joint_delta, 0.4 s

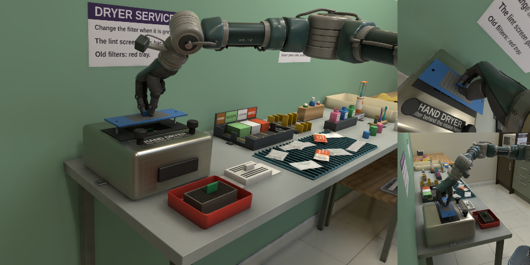R joints 99 54 -102 77 -117 68 -116, 674 -379 164, 0 0 -100, 83 -56 1, 1, tips 15 38 124, 23 55 125, 6 54 125, -10 43 56, -22 42 51. Torso joints 706. Base. Camera 404 398 372, 17 -94 -30, -98 -20 8

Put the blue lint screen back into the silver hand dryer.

R498514501522489485508499t500516494i499493497m500491496r500500500l500500500 B500500500
